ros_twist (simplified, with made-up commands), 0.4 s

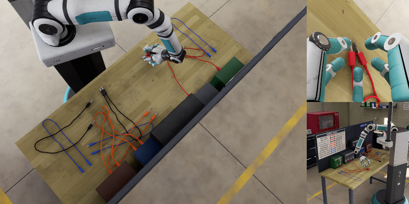R 105 409 70, -59 -40 -71, -35 91 -22, 46, tips 0 -31 147, 29 -9 146, 19 25 147, -18 25 147, -30 -9 147. Base. Camera 759 124 1351, -27 15 -95, 37 93 4

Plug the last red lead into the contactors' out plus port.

twist: {linear: {x: -0.001, y: -0.001, z: -0.012}, angular: {x: -0.01, y: -0.01, z: 0.07}}
gripper: {position: 0.046}
thumb: {thumb_x: 0.000, thumb_y: 0.000, thumb_z: 0.000}
index: {index_x: 0.000, index_y: 0.000, index_z: 0.000}
middle: {middle_x: 0.000, middle_y: 0.000, middle_z: 0.000}
ring: {ring_x: 0.000, ring_y: 0.000, ring_z: 0.000}
little: {little_x: 0.000, little_y: 0.000, little_z: 0.000}
cmd_vel: {linear: {x: 0.000, y: 0.000}, angular: {z: 0.000}}
